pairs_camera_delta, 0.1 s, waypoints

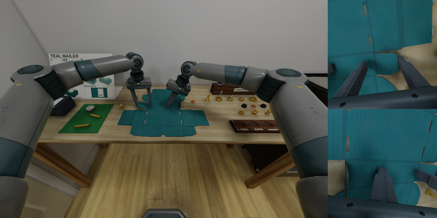R 23 -23 701, -41 69 60, -91 -31 -26, 0. L -128 -34 692, 6 76 64, -100 4 4, 76. Base. Head 0 40. Camera 452, 0 -76 -65

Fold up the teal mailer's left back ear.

R: position x=+0 y=+7 z=+6 rotation rx=-0.3 ry=+0.2 rz=-0.2 | L: position x=+22 y=-18 z=-15 rotation rx=+0.4 ry=+0.5 rz=+0.0 grip=-8 | base forward=+0 left=+0 turn_left=+0.0 | head pan=-0.8 tilt=-0.2
